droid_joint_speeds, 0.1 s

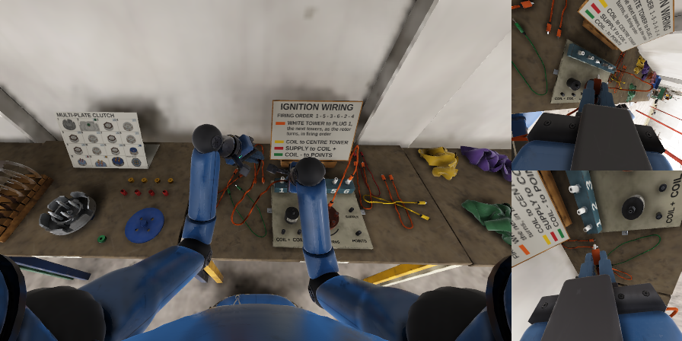R joints -14 10 128 -4 -110 106, 516 -126 258, 47 4 -88, -88 9 -46, 13. L joints -13 24 119 30 -106 47, 555 -5 347, 37 -58 -73, 13 -74 66, 13. Torso joints 757. Base. Head 0 52. Camera 107 2 850, 61 0 -79, 0 -100 0

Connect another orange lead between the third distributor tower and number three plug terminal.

[0.98, 0.32, -0.05, 1.55, -0.02, 0.61, 1.00, -0.42, 0.16, -0.13, -0.12, 0.17, 1.64, 1.00, 0.000, 0.000, 0.000, 0.00, 0.00, 0.00]
